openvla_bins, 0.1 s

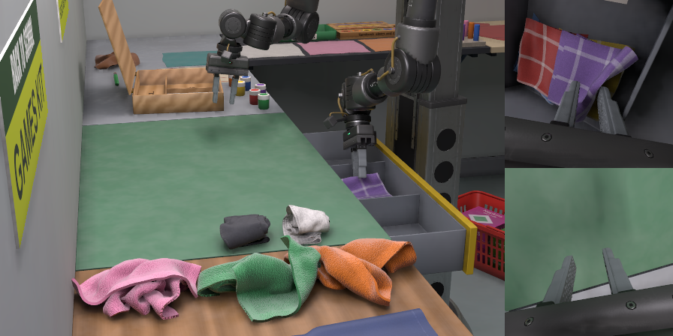R -80 -191 2149, -12 94 31, -98 -6 -21, 36. L 277 17 2005, 2 99 -14, -21 14 97, 24. Base. Camera 1437, -1 -94 -34

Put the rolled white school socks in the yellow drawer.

128 128 128 128 128 128 84 128 123 128 130 129 127 57 128 128 128
